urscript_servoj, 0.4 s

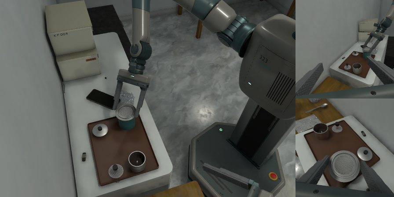R joints -36 119 8 132 -142 19 66, 551 -334 102, 56 34 -76, 51 -86 0, 91. L joints 46 33 -13 111 -86 76 -22, 623 119 295, 28 -91 -31, -96 -30 1, 128. Torso joints 551. Camera 862 230 913, -40 -52 -75, -80 60 1
servoj([-0.6245, 2.0759, 0.1378, 2.2962, -2.4713, 0.3402, 1.1432]) # right
rq_move(75) # right
servoj([0.7946, 0.5708, -0.2250, 1.9417, -1.5065, 1.3316, -0.3801]) # left
rq_move(0) # left
set_torso([0.551])

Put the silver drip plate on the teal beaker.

servoj([-0.6816, 2.0332, 0.1925, 2.2905, -2.4599, 0.3715, 1.0961]) # right
rq_move(96) # right
